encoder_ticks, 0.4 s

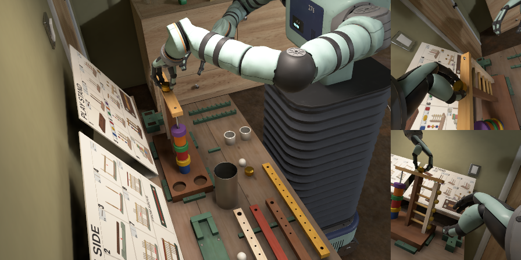R joints 9 60 -31 137 7 -46 102, 418 -164 210, 46 54 -71, 86 -8 50, 46, tips 12 10 105, 18 69 105, 4 68 105. L joints 88 47 -69 87 109 -67 23, 549 42 305, 0 2 -100, -58 81 1, 18, tips 14 -24 103, 18 -55 105, 3 -54 104. Torso joints 309. Base. Camera 691 941 882, -18 -75 -64, -95 30 -9
2146,2726,1697,3611,2133,1520,3212,46,12,10,105,18,69,105,4,68,105,3053,2580,1259,3037,3285,1284,2310,18,14,-24,103,18,-55,105,3,-54,104,309,0,0,2048

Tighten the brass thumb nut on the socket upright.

2144,2726,1697,3612,2132,1519,3212,46,13,9,105,18,68,105,4,68,105,3011,2487,1369,2826,3580,1071,1819,2,14,-36,100,17,-46,102,4,-50,103,309,0,0,2048
